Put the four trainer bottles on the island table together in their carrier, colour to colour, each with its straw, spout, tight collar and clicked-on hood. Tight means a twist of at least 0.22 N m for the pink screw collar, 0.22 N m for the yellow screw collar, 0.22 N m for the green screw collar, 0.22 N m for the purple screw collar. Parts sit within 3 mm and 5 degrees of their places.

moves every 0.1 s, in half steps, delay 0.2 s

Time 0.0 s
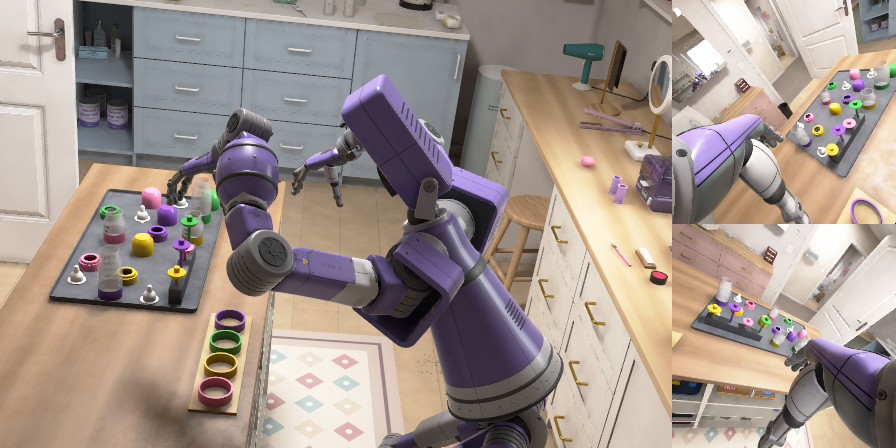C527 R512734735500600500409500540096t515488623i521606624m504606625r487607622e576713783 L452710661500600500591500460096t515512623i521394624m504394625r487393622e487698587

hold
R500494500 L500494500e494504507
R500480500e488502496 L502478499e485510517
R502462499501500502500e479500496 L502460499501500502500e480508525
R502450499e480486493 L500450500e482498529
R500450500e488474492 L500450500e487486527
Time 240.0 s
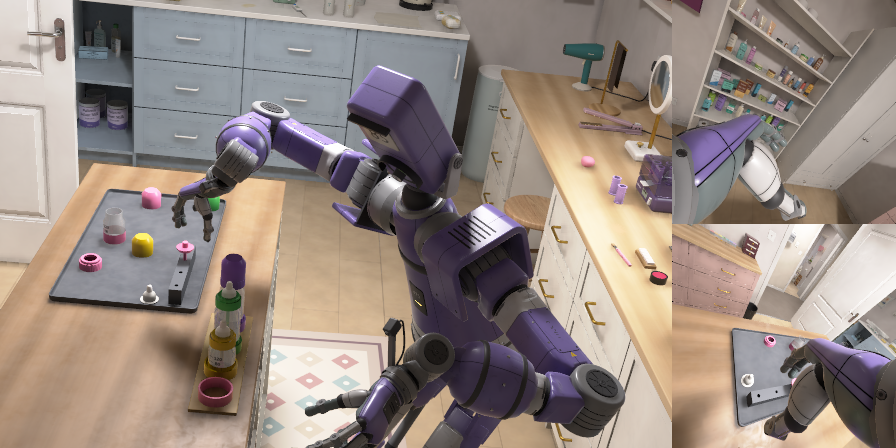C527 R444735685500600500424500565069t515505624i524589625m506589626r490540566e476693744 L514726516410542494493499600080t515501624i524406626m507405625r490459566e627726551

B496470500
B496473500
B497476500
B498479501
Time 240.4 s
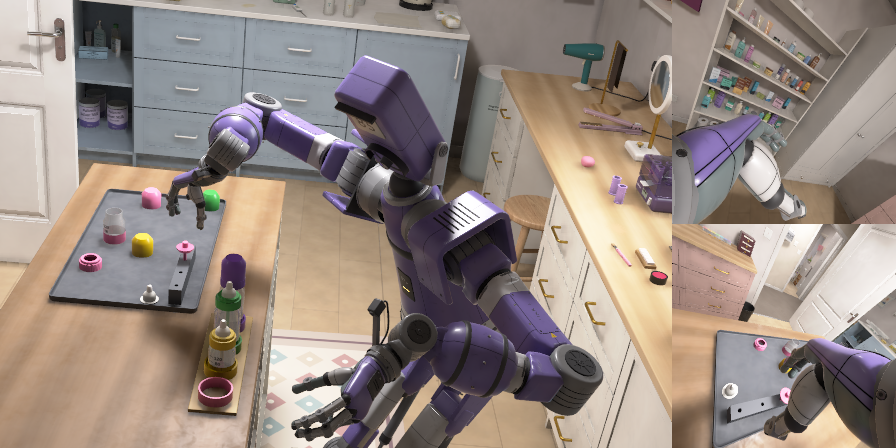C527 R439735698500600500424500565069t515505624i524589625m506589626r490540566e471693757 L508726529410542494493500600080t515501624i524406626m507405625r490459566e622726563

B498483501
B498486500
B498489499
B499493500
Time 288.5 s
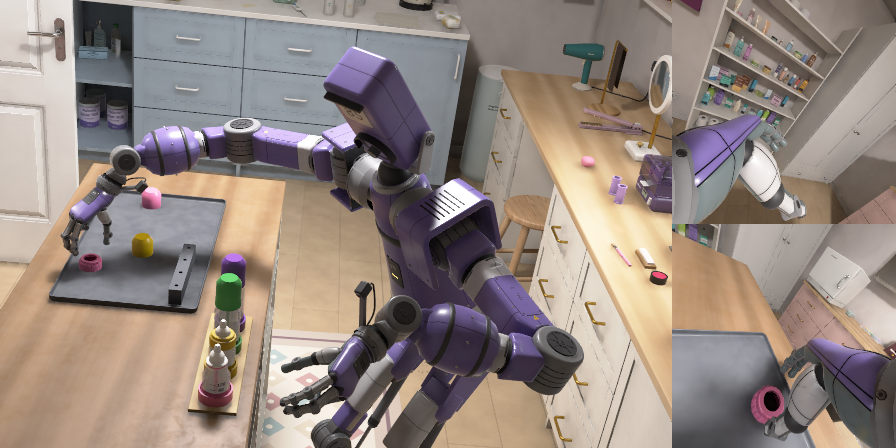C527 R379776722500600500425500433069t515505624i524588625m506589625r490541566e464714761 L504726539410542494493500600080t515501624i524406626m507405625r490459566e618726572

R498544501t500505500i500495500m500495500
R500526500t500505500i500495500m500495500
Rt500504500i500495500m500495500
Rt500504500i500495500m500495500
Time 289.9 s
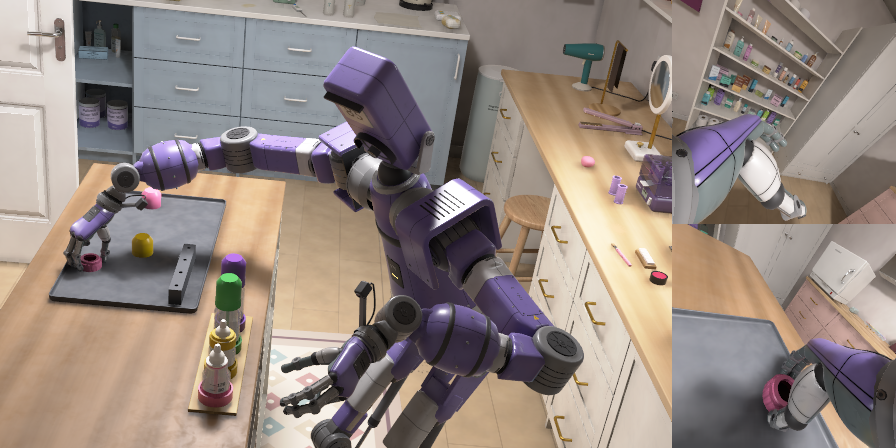C527 R379785722500600500425500433048t515515624i524578625m506578625r490541561e463719758 L504726539410542494493500600080t515501624i524406626m507405625r490459566e618726572

R501474497r500501497 L497514519501506502500i500501500m500501500
R504448494500498500500 L491526536501514502500
R516430481500496500500 L486542556500520504500
R530426462500490500500t500514498r500501498e509464522 L482554572500526506500
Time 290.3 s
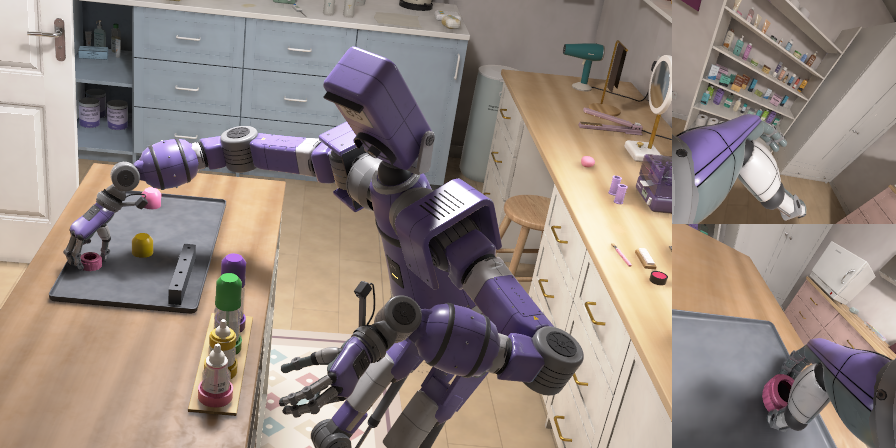C527 R379782721500600500426500433048t515515624i524577625m506578625r490541558e464716760 L503728542409542497496499600079t515500624i524406626m507406625r490459566e619729574

R541438446500478500500e509470518 L481560579502530506500
R550454438499468498500e503482507 L479560580502532506500
R558466426499462498500 L480562582500532506500
R561466418500462500500 L478560583500528506500
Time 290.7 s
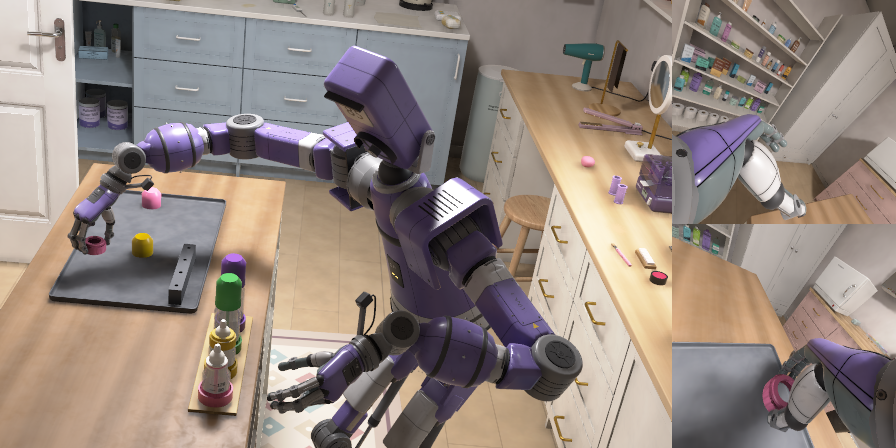C527 R387767710500600500437500423048t515515624i524577625m506578625r490542556e466710764 L499741560409538518518498598079t515500624i524407626m507406625r490459566e621736579

R565472417500462500500 L479562580502526506500e495538519
R568472413499462498500 L477562581502526506500e492534516
R567474416499464498500 L473560576502526506500e485536515
R566474414499462498500 L468562574502526504500
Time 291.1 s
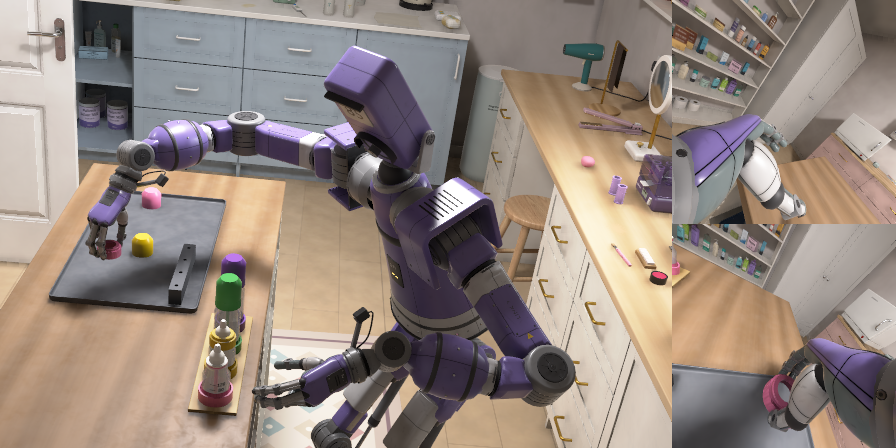C527 R399761695499600500458500409048t515515624i524577625m506578625r490543556e465709762 L495753577412534534536499593079t515500624i524407626m507406625r490459566e620745584

R566478414499462498500e480494467 L459562563501518502500
R567478412499462498500e477490460 L451560555501510502500
R566480414500464500500 L457546537
R567482416500464500500 L468530522
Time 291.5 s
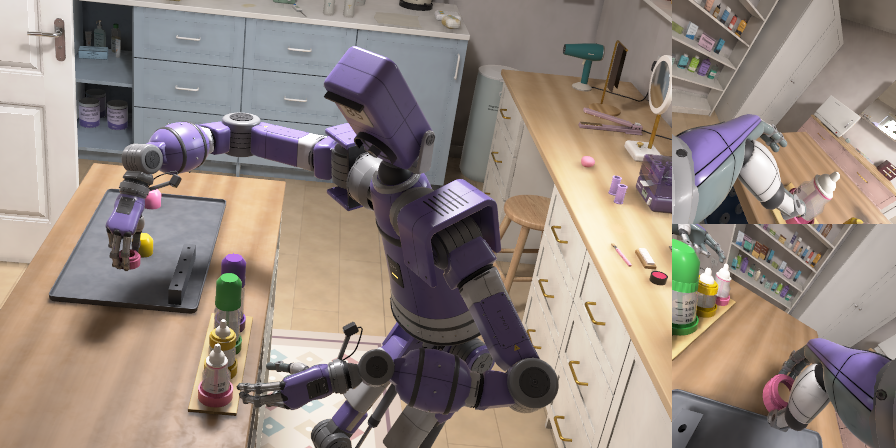C527 R414755676500600500485500401048t515515624i524577625m506578625r490543556e461708756 L487766593418531548550500587079t515500624i524407626m507406625r490459566e612757589

R568482413499462498500 L482516509499500498500
R568486413499462498500
R568488413500462500500e480496430
R568490413500462500500e481494423
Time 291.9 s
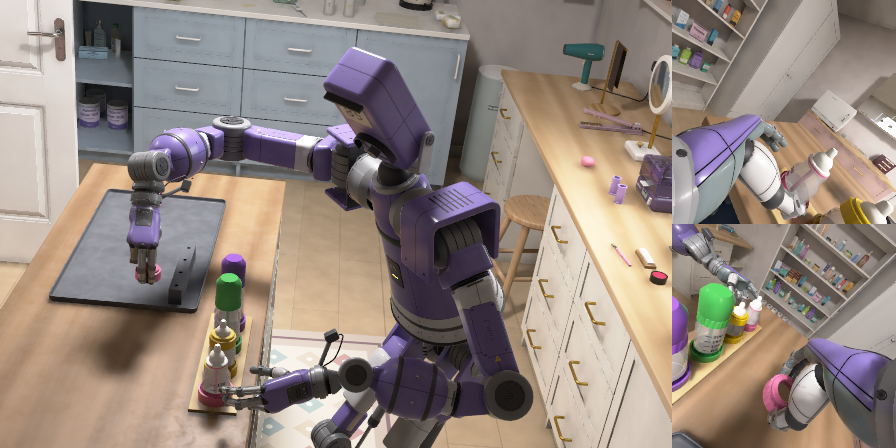C527 R429751657500600500513500401048t515515624i524577625m506578625r490543556e456708743 L481772597418531548551500586079t515500624i524407626m507406625r490459566e608762591

R567490412499462498500e485498417
R567494412499464498500e489502411
R569492411500464500500e496500406 L500498500
R570494413500462500500e501500404
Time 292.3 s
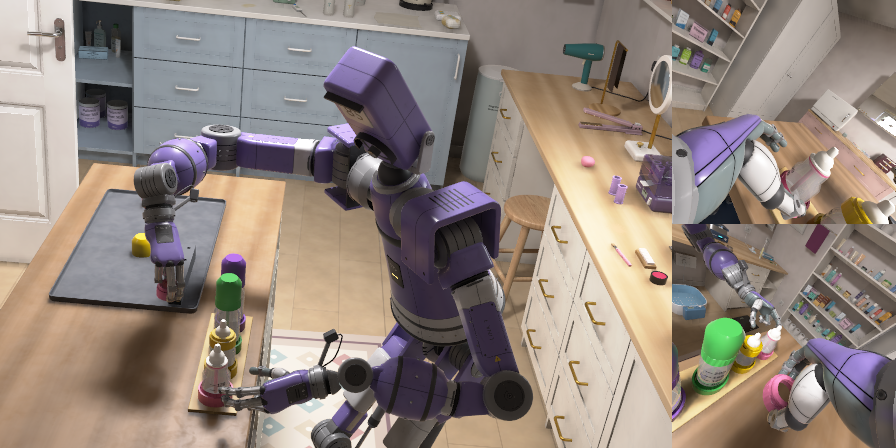C527 R443749638500600500541500409048t515515624i524577625m506578625r490543556e452707725 L481772597418531548551500586079t515500624i524407626m507406625r490459566e608762591

R567494416498462501500e508498404
R567496416498462501500e516502396
R557498424500464500500e523498404
R551508436500466500500
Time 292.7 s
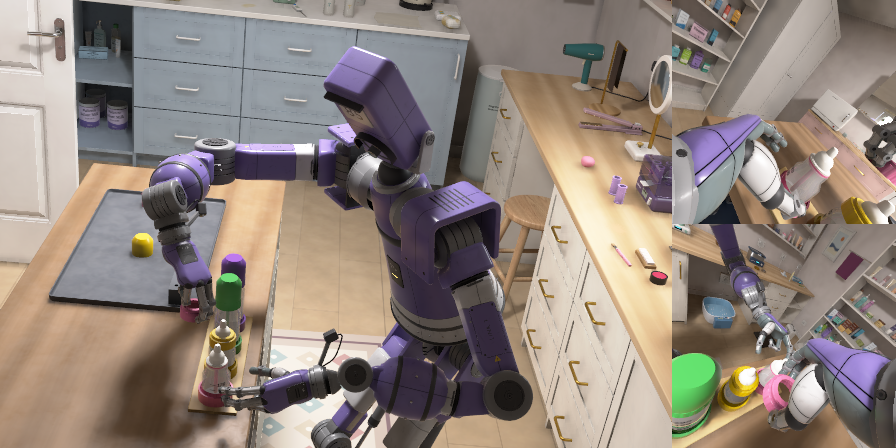C527 R458748619500600500565500424048t515515624i524577625m506578625r490543556e454707703 L481772597418531548551500586079t515500624i524407626m507406625r490459566e608762591

R537518452498478501500
R523524471
R510518487
hold
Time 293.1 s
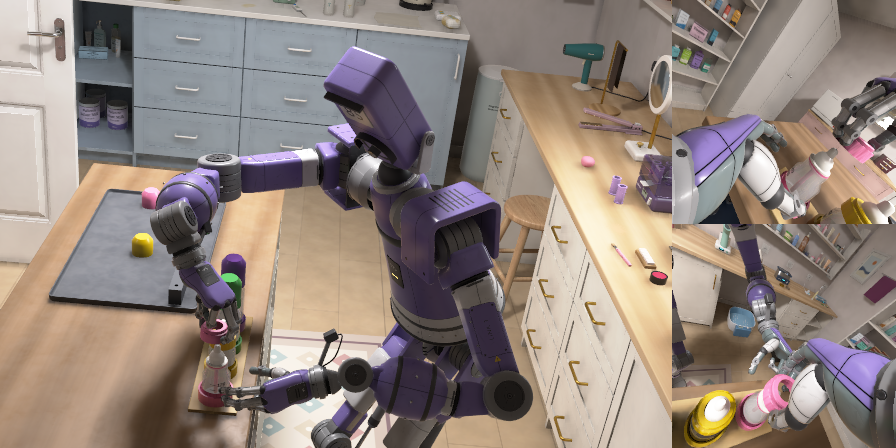C527 R468750606500600500579500439048t515515624i524577625m506578625r490543556e458709690 L481772597418531548551500586079t515500624i524407626m507406625r490459566e608762591

hold
hold
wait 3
R500514500502500499500t502523496i499488498m499489498r500500501 L486506508t500494500i500504500m500505500
R501528502t504534491i499482497m499483496 L472512516
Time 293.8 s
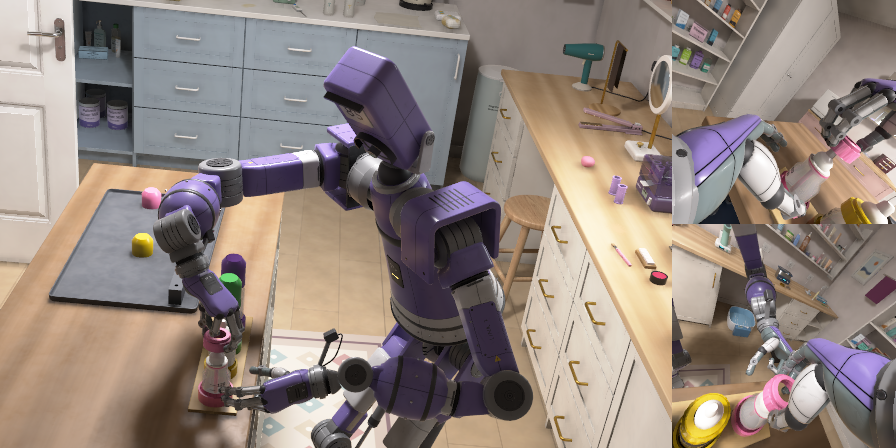C527 R469752605500600499579500439048t515515624i524577625m506578625r490543556e458709689 L481772597418531548551500586079t515500624i524407626m507406625r490459566e608762591

R501538502t504536490i499482496m499482495 L459514521t500494500i500504500m500505500
R498538501t504537489i498481496m500482495r500501500 L456516525t500495500i500504500m500505500
R500536500 L462516522t500495500i500504500m500505500
R500530500r500501499 L472510516t500495500i500504500m500505500
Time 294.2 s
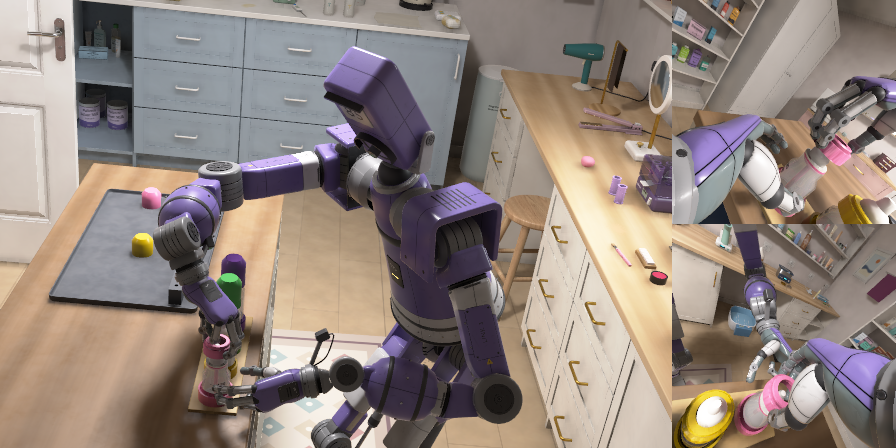C527 R469758605500600500579500439046t515516624i524576625m505577625r490543557e459713689 L475774601418531548551500586068t515494624i524411626m506411625r490459566e600768595

R500524500 L486506508t500495500i500505500m500505500
R500518500 Lt500495500i500505500m500505500
R502512499 L500500500t500501500i500505500m500505500
Li500505500m500505500
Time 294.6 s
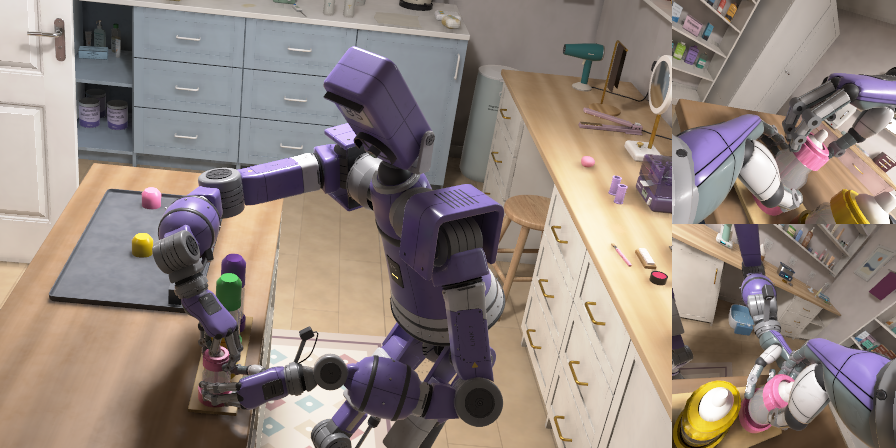C527 R469764605500600500579500439046t515516624i524577625m506578625r490544556e459716689 L470776604418531548551500586057t515489624i524417626m506418625r490459566e596770597

Li500505500m500499500
Li500501500m500499500
R499502498500502500500t502534490i498483496m500483495 Lt501486499i499506499m500506499r500500499
R499502498500512500500t501531492i499484497m500485496e495494509 Lt502472496i499512498m500514497r500500497
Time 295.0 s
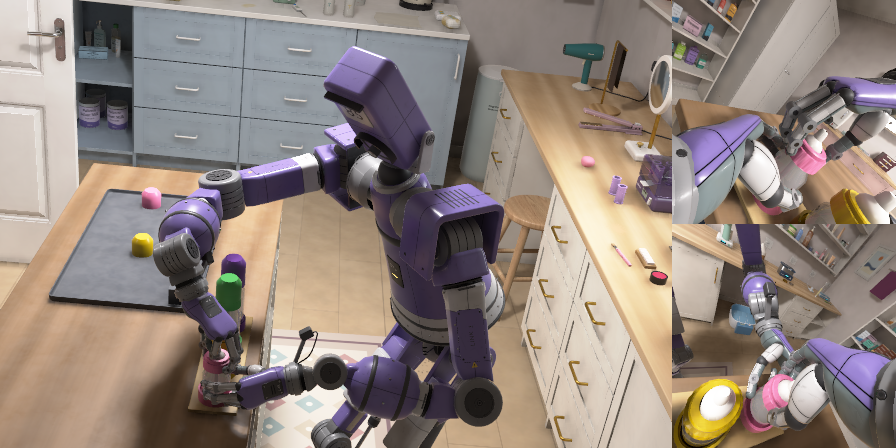C527 R469765605500600500579500439046t516516624i524577625m506577625r490544556e459717689 L470776604418531548551500586055t515490624i524421626m506420625r490459566e596770597

R499502498500526500500t501528493i499486497m500486496 Lt503463491i498518497m499518495
R500502500500554500500t501526494i499487498m500487497 Lt502465491r500500497
R500504500498582501500t501525495i498488498m500488497 Lt502464490i498520496m499519494r500500497
R500504500498586501500t502524495i498489498e480466551
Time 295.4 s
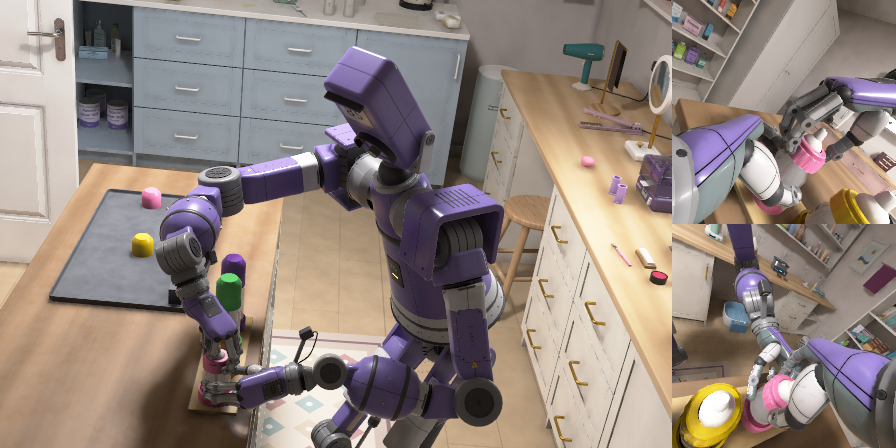C527 R469765605500600501569501428047t515515624i525576625m506577625r490544556e457715694 L470776604418531548551500586050t516486624i524421625m506421625r490459563e596770597

R500502500499584498500m499489497 Lr500500497
R500502500499582498500t502523495e494476518
R500502500500582500500 Lm500519495r500499497
R500502500500584500500t502522496
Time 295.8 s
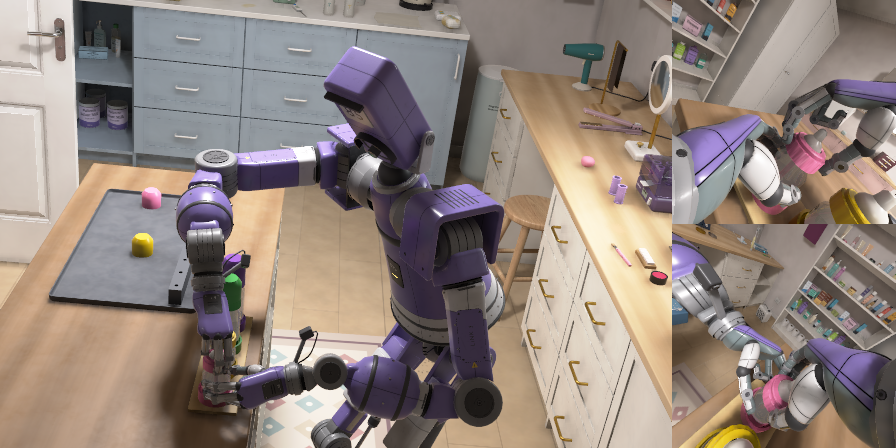C527 R469765605500600501514501401047t514515624i524577625m506578625r490544556e454709702 L470776604418531548551500586049t515486624i523422625m506421625r490459560e596770597

R499502498500590500500
R499502498500596500500 Lr500499498
R500502500500600500500
R500502500501600502500e530506425
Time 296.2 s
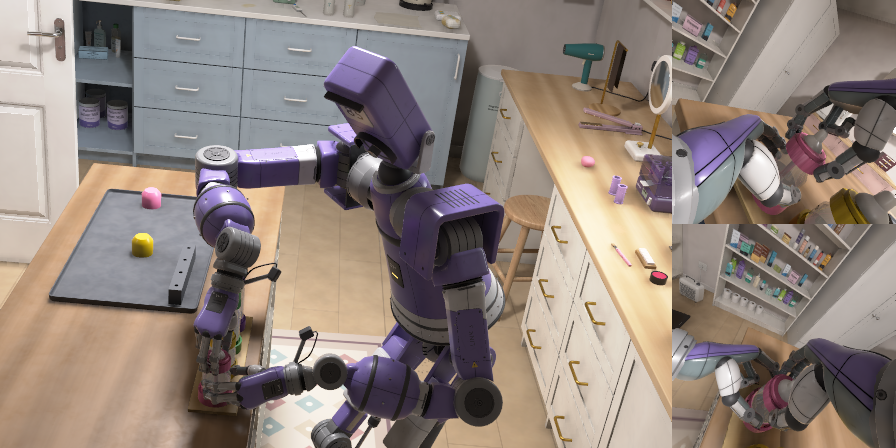C527 R469765605501600500451501413047t514515624i524577625m506578625r490544556e456709696 L470776604418531548551500586049t515486624i524422625m506422625r490458557e596770597

R500502500501598502500
R500502500501600502500e544510419
R500502500502598499500e550504421
R502502499502592499500
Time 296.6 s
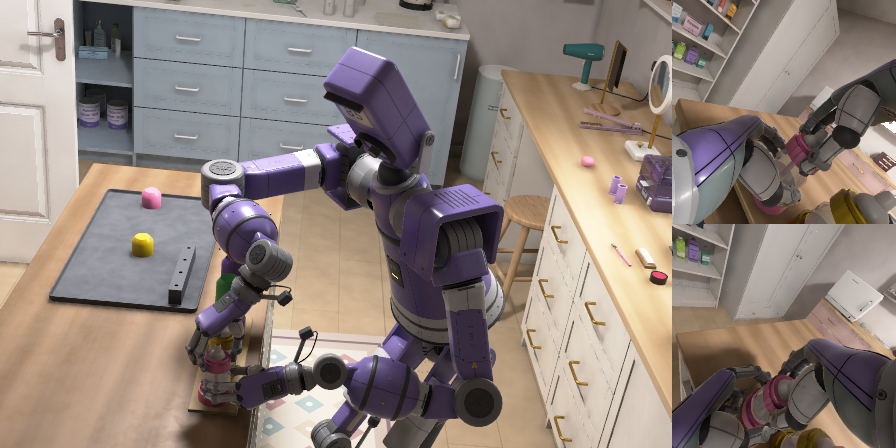C527 R469765605500600499405500469047t514515624i524576625m506578625r490544556e463711680 L470776604418531548551500586049t515486624i524422625m506422625r490458556e596770597

R503502501503556501500
R503502501503520501500
R503502501500504500500
hold
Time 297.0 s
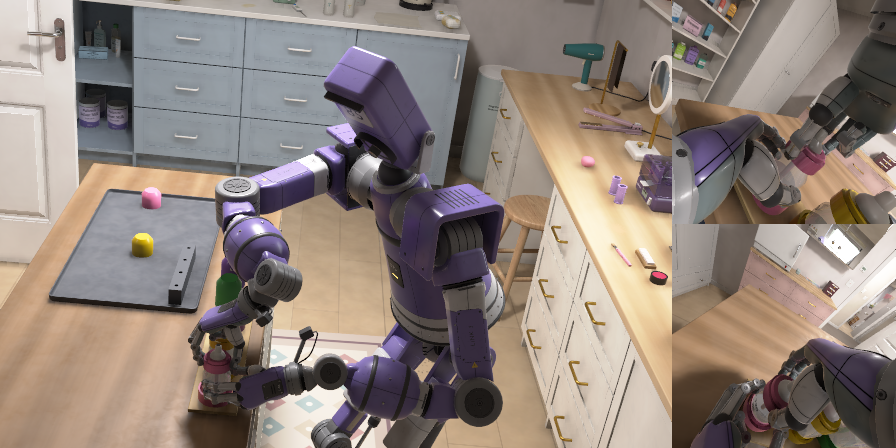C527 R468765605500600500402500522047t514515624i524577625m506578625r490544556e470713670 L470776604418531548551500586049t515487624i524423625m506422625r490458556e596770597

hold
R500502500502494499500t502517498i499492499m500492498
R500500500502490499500t501506500i500497500m500497500
R500500500499490498500t500499500i500501500m500501500
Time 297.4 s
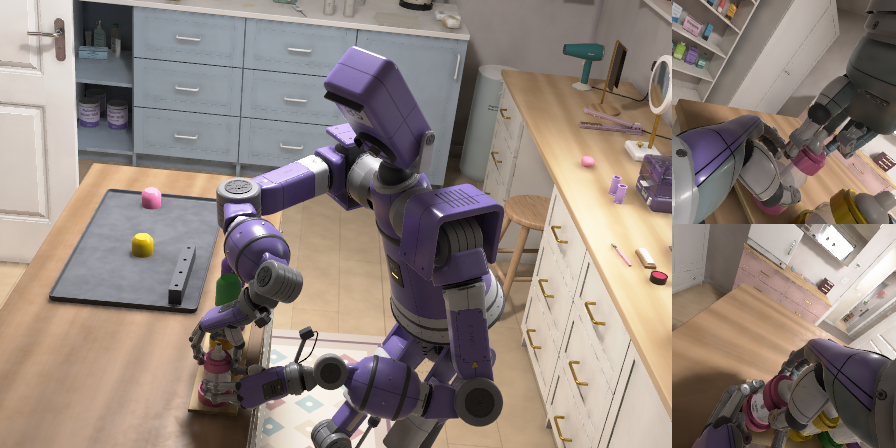C527 R469765605499600500403499523047t515515624i524577625m506578625r490544556e470713670 L470776604418531548551500586049t515487624i524423625m507422625r490458556e596770597

R500500500499484498500t499499500i500501500e489484511
R500498500500448500500t499498500i500502500m500502500e470470536
R500498500500412500500t499498500i500502500m500502500
R499498503500396500500t499496500i500504500m500504500e449478582
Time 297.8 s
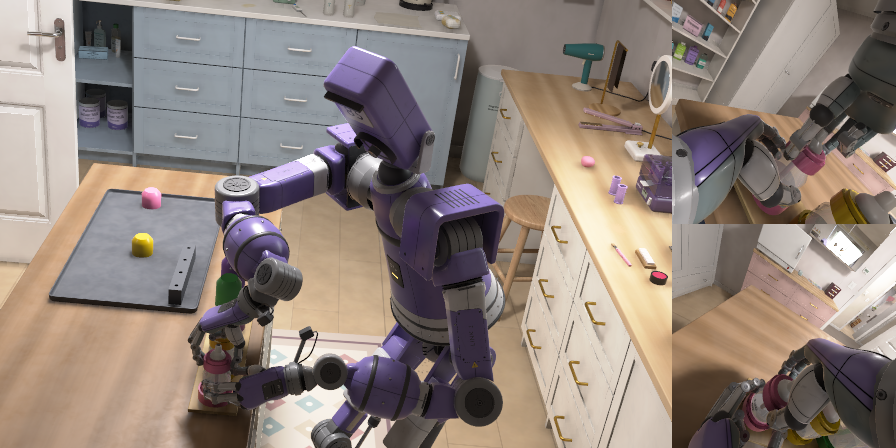C527 R469765605500600500400500509051t515513624i524579625m506579625r490544556e467709674 L470776604418531548551500586049t515487624i524423625m506422625r490458556e596770597

R498496501499392498500i500503500
R500498500499392498500t500498500m500501500r500498504e462488585
R500498500499390498500r500497506
R500498500499398498500t500501500r500497507
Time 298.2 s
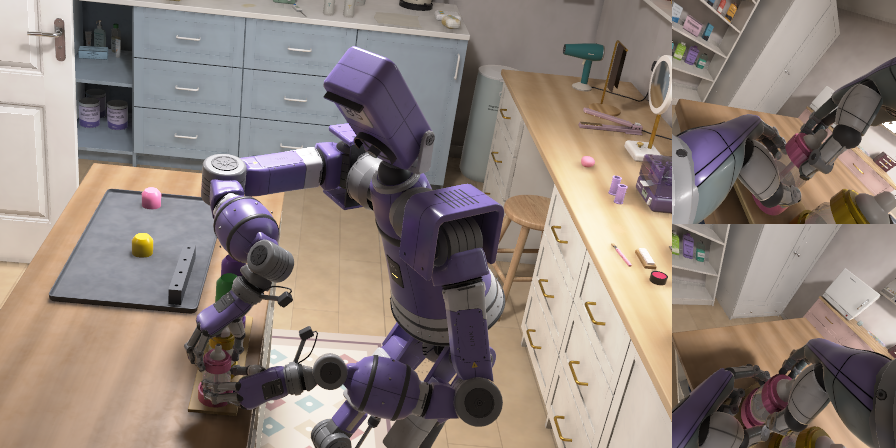C527 R469765605500600501422501437058t515510624i524582625m506583625r490544556e457706692 L470776604418531548551500586049t515487624i523423625m506422625r490458556e596770597

R498500501497404499500r500499505e487496547
R497500499497412499500r500500504
R497496497497418499500r500500503
R497498497499420498500
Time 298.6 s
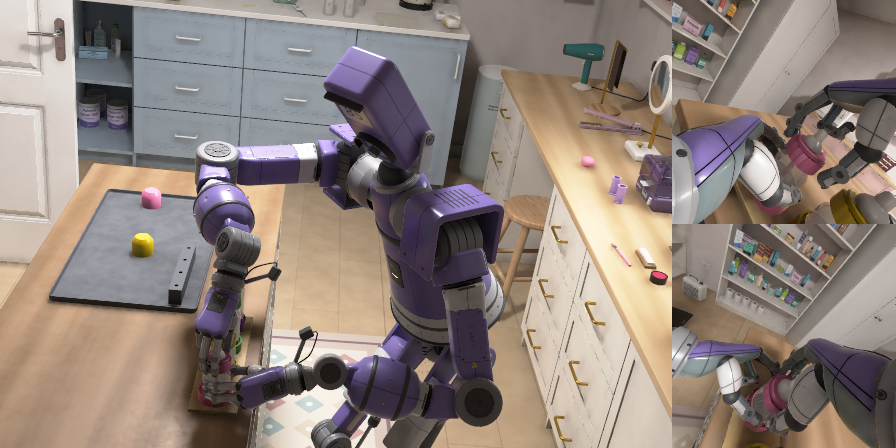C527 R469765605500600501485501401057t515510624i524582625m506582625r490540563e454705701 L470776604418531548551500586049t515487624i523423625m506422625r490458556e596770597

R497500499499420498500
R500500500499416498500e513530462
R500500500500410500500
R501498497500400500500
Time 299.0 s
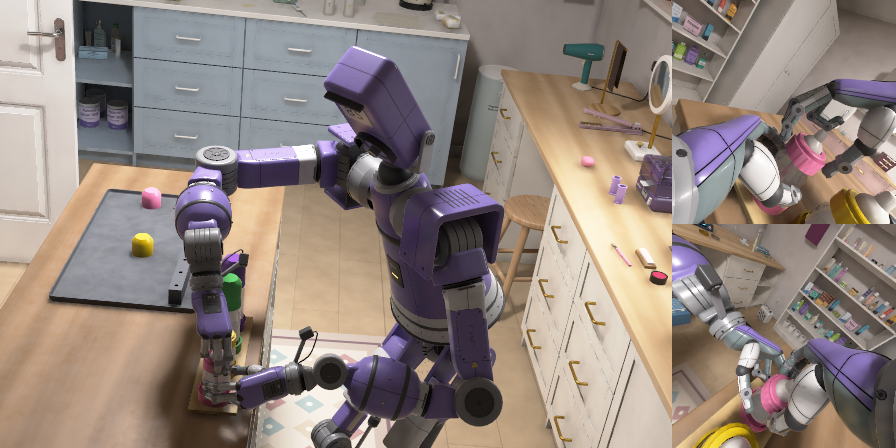C527 R468764605500600501544500410057t515510624i524582625m506582625r490540566e456711697 L470776604418531548551500586049t515487624i523423625m506422625r490458556e596770597

R502502499500396500500
R502500499500400500500
R500500500501412502500
R500500500501442502500
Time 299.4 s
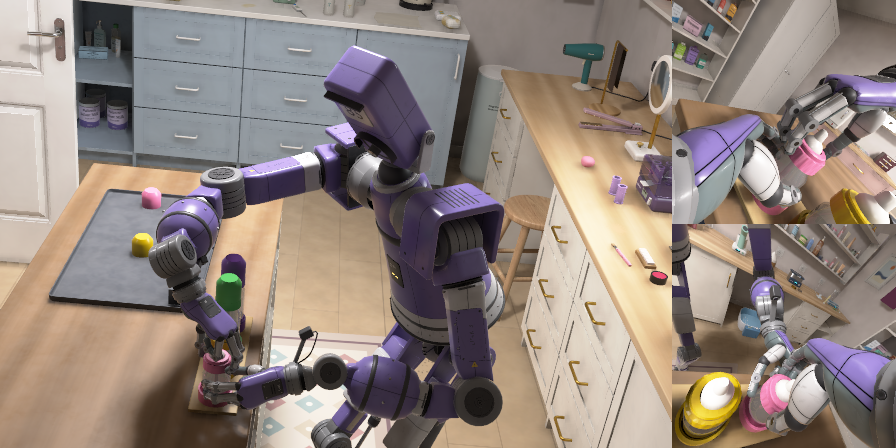C527 R469764605501600500593499463057t515510624i524582625m506582625r490540566e465714678 L470776604418531548551500586049t515487624i523423625m506422625r490458556e596770597

R500500500501478502500
hold
hold
R500500500503502501500t500502500i499498500m500498500
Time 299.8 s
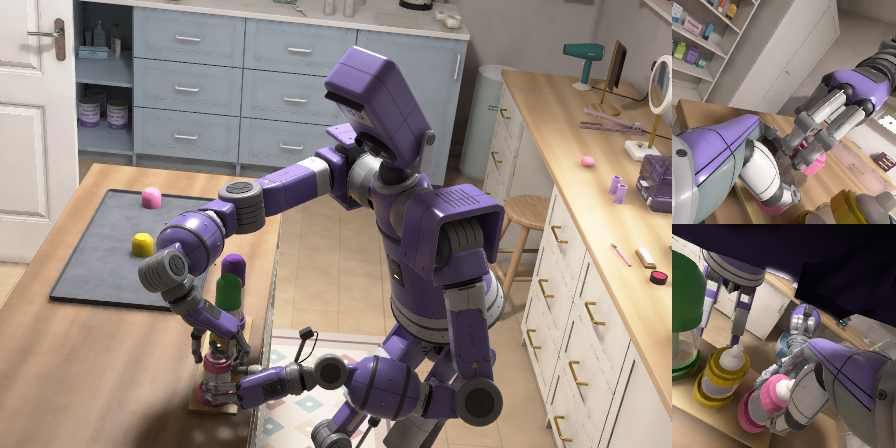C527 R469764605501600499600499496057t515510624i524582625m506582625r490540566e472713668 L470776604418531548551500586049t515487624i523423625m506422625r490458556e596770597

R500500500503504501500t500505500i499495500m500495500
R500500500501506502500
R498500501500514500500t500505500i500495500m500495500e482496520
R500502500500546500500t501500500i500499500m501500500
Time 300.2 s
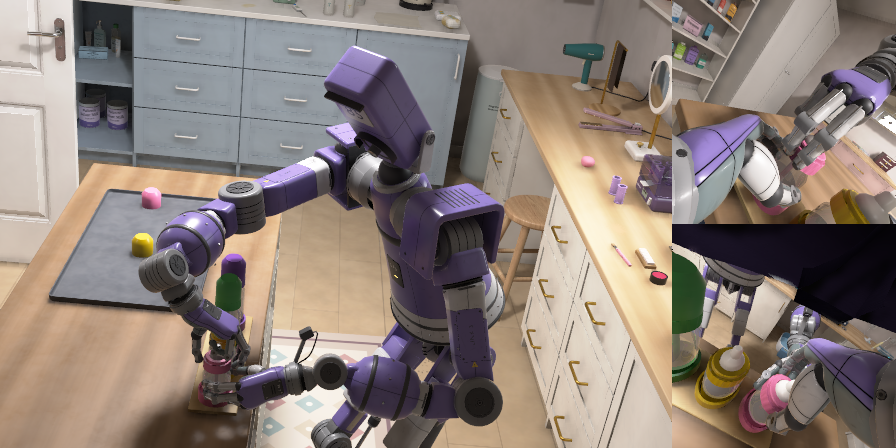C527 R469764605500600500600500495052t515513624i523579625m506579625r490540566e471713669 L470776604418531548551500586049t515487624i523423625m506422625r490458556e596770597

R498502501500580500500t501508499i500497499m500497499r500500499
R498500501498600501500t502516498i499493499m500493498r500500497e434504614
R498500501498608501500t502521497i499490499m499490498 Lt504463490i499518496r500499500
R500500500497600499500r500500497e463474584
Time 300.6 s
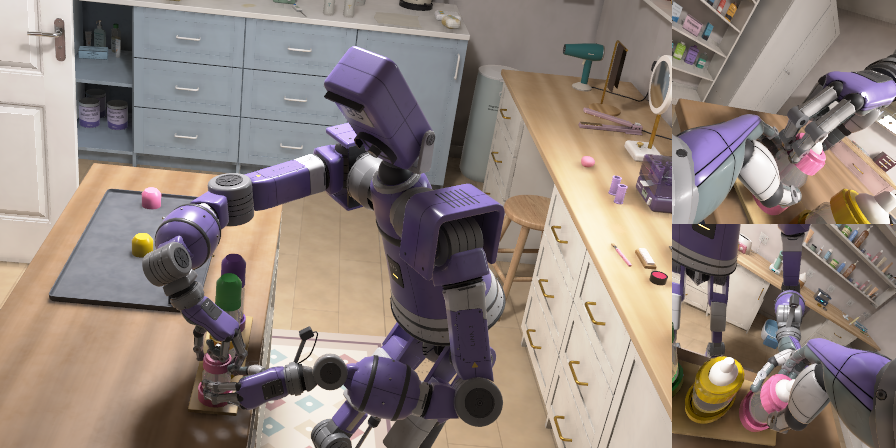C527 R468765605499600501589501454050t514514624i524578625m506578625r490540565e460713686 L470776604418531548551500586049t515487624i524423625m506422625r490458556e596770597

R500500500497590499500t502521497i499489499m500489498r500500497e476452562
R500500500497582499500
R502500499497576499500t502521496r500500497
R503502501499572498500r500500497e499480507
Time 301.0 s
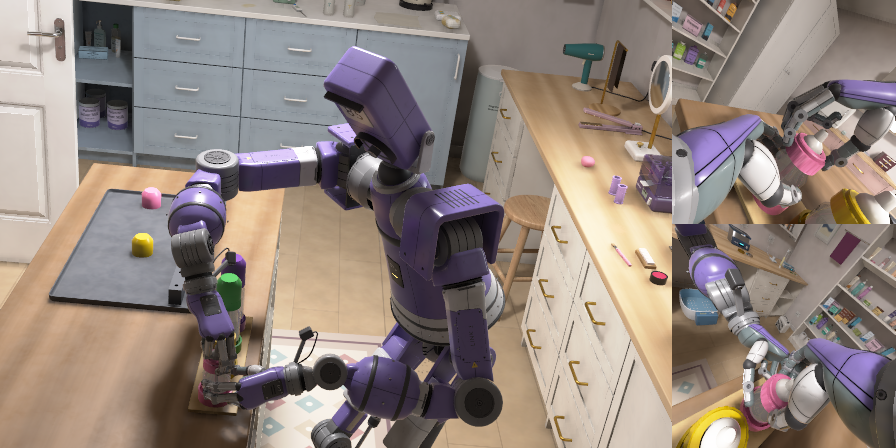C527 R468765605499600501537501407048t515515624i524577625m506577625r490540561e455704700 L470776604418531548551500586049t515487624i524423625m507422625r490457556e596770597

R503502501499576498500e499514503
R500502500500582500500r500501498
R499502498500590500500
R501502497500598500500
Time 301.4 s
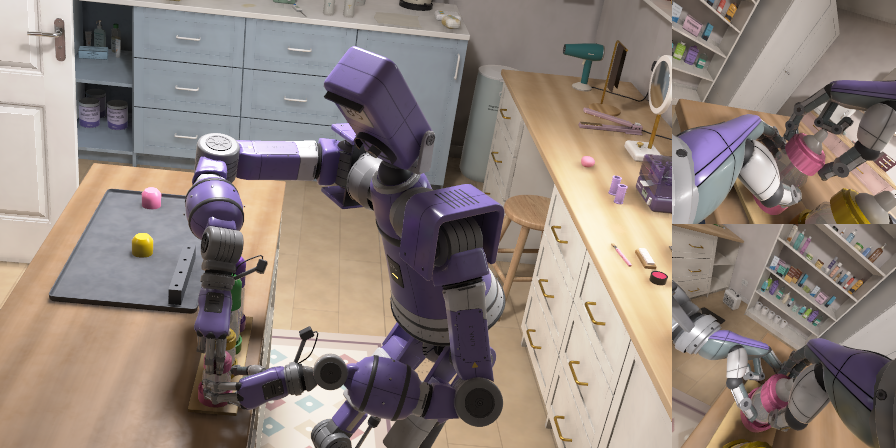C527 R469765605500600501481501402047t514515624i524577626m506577625r490540558e454703700 L470776604418531548551500586049t515487624i524423625m507422625r490457556e596770597

R502502499500606500500t503521496r500501499
R502502499501610502500e534510419
R502502499501612502500
R501502497501610502500t504521496r499501499e552516411
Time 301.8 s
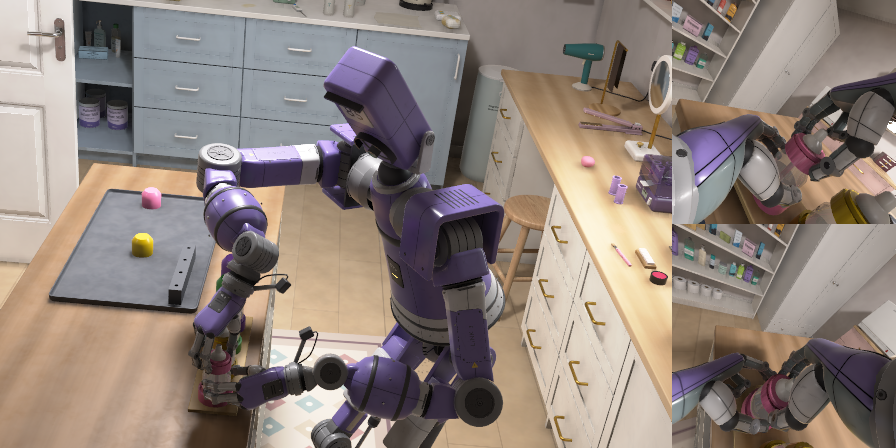C527 R468765605501600500420501440047t514515624i524577626m506577625r490542557e459705687 L470776604418531548551500586049t516487624i524423625m507422625r490457556e596770597

R502502499502612499500
R503502501502580499500
R503502501503534501500
hold
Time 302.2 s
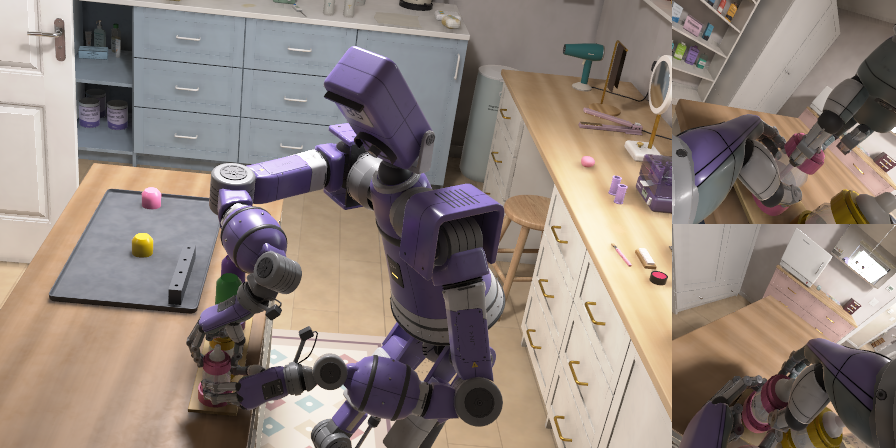C527 R468765605500600499401500515047t514515624i524577626m506577625r489543556e469709671 L470776604418531548551500586049t516486624i524422625m506422625r490457556e596770597

hold
R502502499501496497500t503519497i499491499m500491498
R502502499501492497500t501509499i500496499m500496499
R500502500500492500500t499500500i500501500m500501500
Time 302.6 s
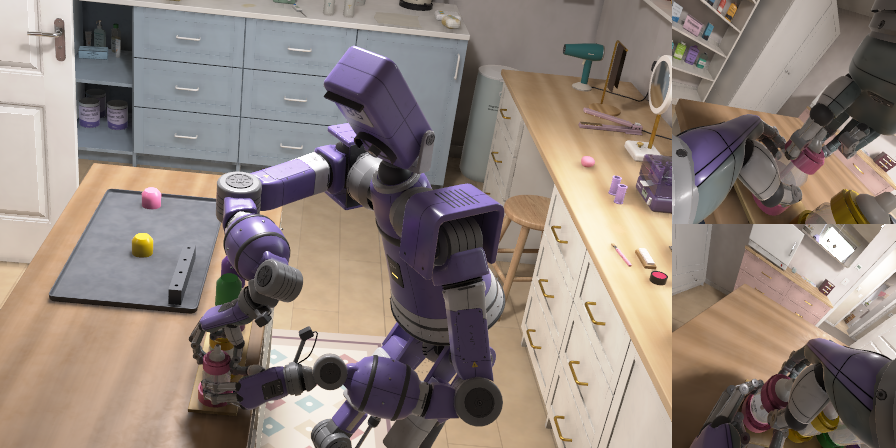C527 R468765605499600500402499522048t515515624i524577626m506577625r489543556e470709671 L470776604418531548551500586049t516486624i524422625m506422625r490457556e596770597

R502500499500484500500t499499500
R500500500502448499500t500498500i500501500m500502500e473482535
R500502500502412499500t500498500i500502500m500502500 Lt501463490
R499500503499396498500t500496500i500504500m500504500e449480582
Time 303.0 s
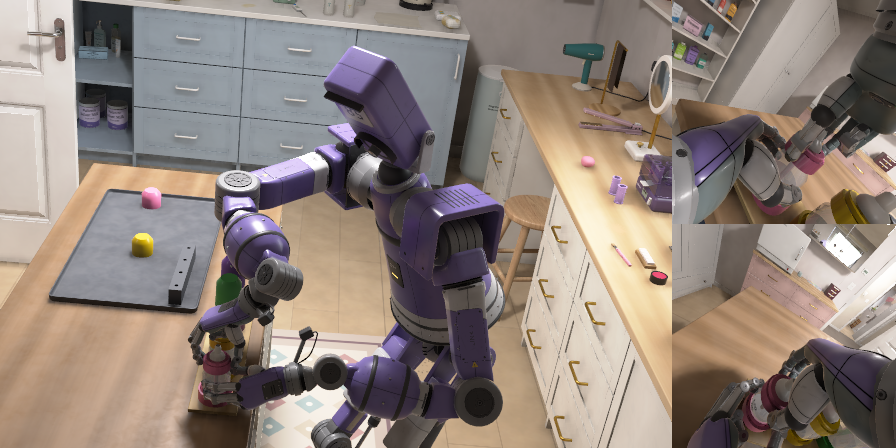C527 R469765605500600500400500509051t514513624i524579626m506579625r489543556e467708674 L470776604418531548551500586049t516486624i524422625m507422625r490457556e596770597

R499500503499390498500t500497500
R500498500499392498500t500498500r500499502e462490585
R500500500500394500500t501500500r501498506
R498498501500398500500t500501500r501497507e478492563
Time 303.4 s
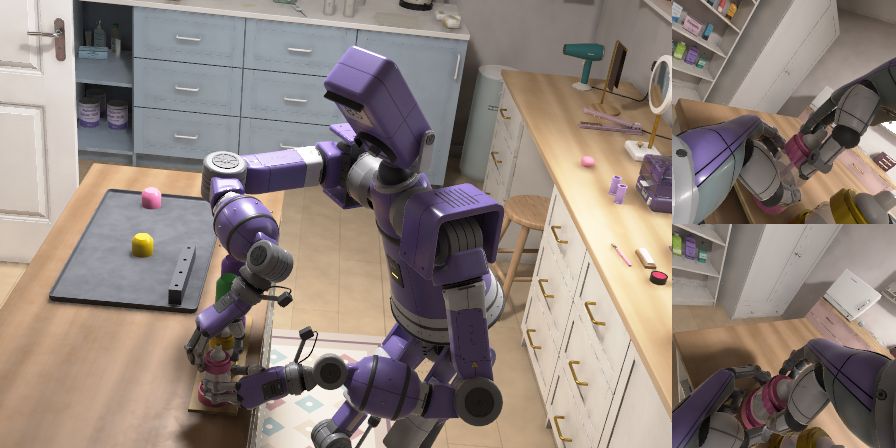C527 R469765605500600501422500437058t515510624i524583626m506582625r489543556e457704691 L470776604418531548551500586049t515486624i524423625m507422625r490457556e596770597

R499500503499406498500r501498506e487484542
R498498501499414498500t500501500r500500505
R497498499499420498500r500500503
R497500497499426498500
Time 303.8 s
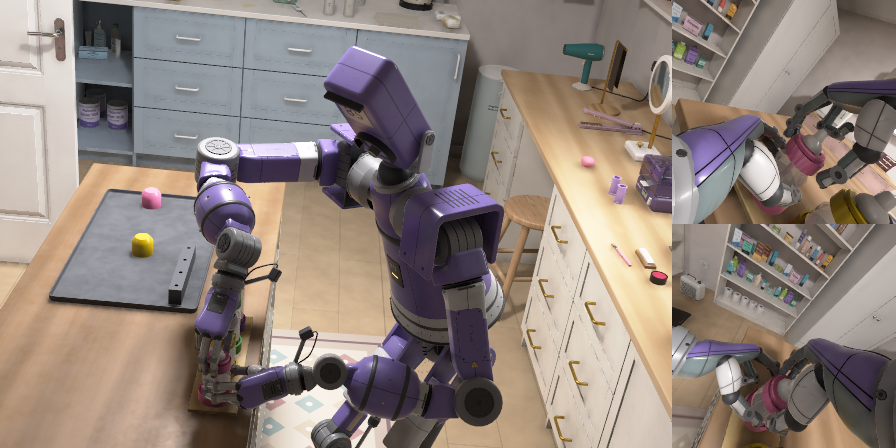C527 R469765605499600501485501401058t515510624i524583626m506583625r490540563e454702701 L470776604418531548551500586049t515486624i524423625m507422625r490457556e596770597

R497500499499426498500r500500501e504530483
R500500500499420498500
R500500500500418500500
R502502499500408500500
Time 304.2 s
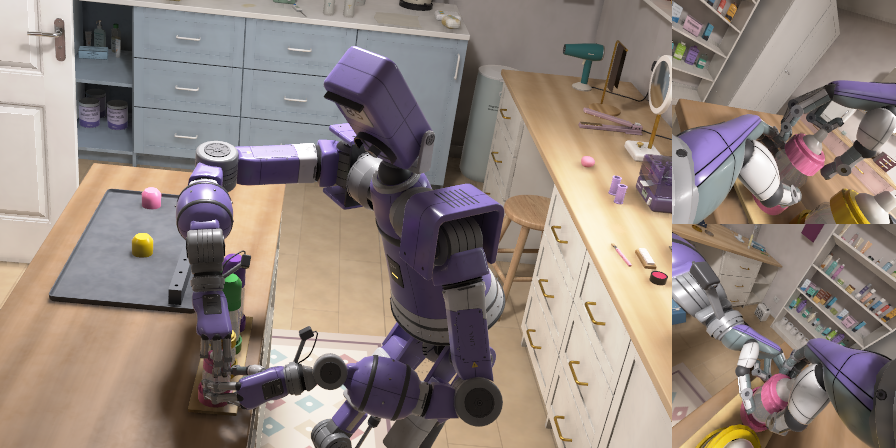C527 R468765605500600501540501408057t515510624i524583626m506583625r490540566e455708698 L470776604418531548551500586049t515486624i524423625m507422625r490457556e596770597

R501500497500398500500e542514407
R501500497500398500500
R499500498501404502500
R500500500501426502500
